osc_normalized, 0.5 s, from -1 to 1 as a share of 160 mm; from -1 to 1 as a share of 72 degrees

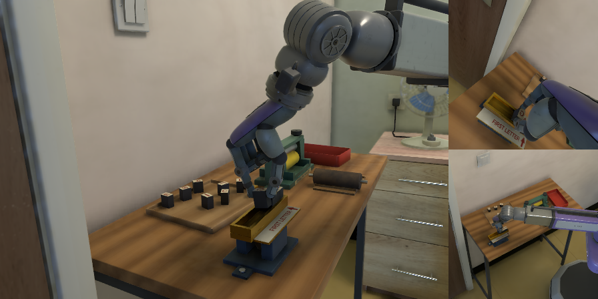R 702 21 100, -11 13 -99, 62 -77 -17, 1, tips 15 32 122, 16 64 122, 7 33 70, -8 29 64, -17 31 56. Base. Camera 915 475 285, -32 -92 -24, -94 34 -4

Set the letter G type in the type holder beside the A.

[-0.004, 0.000, -0.035, -0.040, -0.033, 0.000, 1.00, 0.000, 0.000, 0.000, 0.000, 0.000, 0.000, 0.000, 0.000, 0.000, 0.000, 0.000, 0.000, 0.000, 0.000, 0.000, 0.000, 0.000, 0.000]
